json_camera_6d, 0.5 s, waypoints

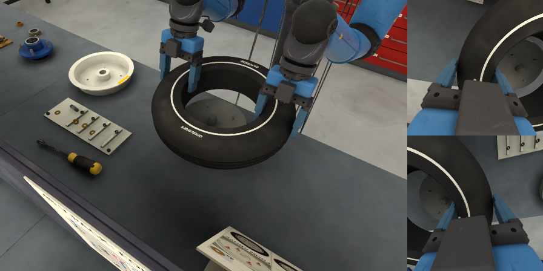R -67 -146 699, -15 77 62, -84 -43 33, 80. L 167 -29 609, -14 78 61, -86 -40 32, 79. Base. Camera 638, 3 -63 -77
{"right": {"position": [-0.067, -0.146, 0.699], "rotation": [-0.520, 0.469, -0.714, -0.841, -0.429, 0.330], "gripper": 0.080}, "left": {"position": [0.167, -0.029, 0.609], "rotation": [-0.492, 0.479, -0.727, -0.860, -0.398, 0.319], "gripper": 0.079}, "base": [0.000, 0.000, 0.000]}

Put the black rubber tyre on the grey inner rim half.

{"right": {"position": [-0.087, -0.161, 0.705], "rotation": [-0.511, 0.467, -0.721, -0.845, -0.427, 0.323], "gripper": 0.070}, "left": {"position": [0.145, -0.044, 0.614], "rotation": [-0.511, 0.461, -0.725, -0.844, -0.427, 0.324], "gripper": 0.070}, "base": [0.000, 0.000, 0.000]}
